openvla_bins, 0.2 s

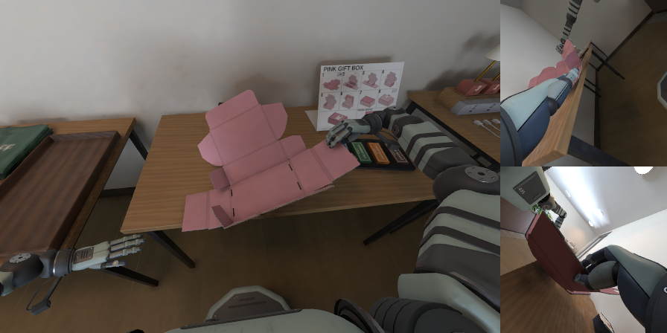R 261 -69 560, -67 59 45, -71 -31 -64, 0, tips 12 33 104, 19 43 104, 3 42 105, -10 40 101. L -378 280 532, 40 46 79, -84 54 11, 25, tips 47 -87 62, 23 -120 82, 3 -129 85, -15 -121 82. Base. Camera 1384, 0 -65 -76

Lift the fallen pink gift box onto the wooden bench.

125 143 144 126 122 133 0 128 128 128 128 129 129 128 128 128 128 128 128 128 128 128 128 128 128 78 128 128 128 128 128 128 128 128 128 128 128 128 128 128 128
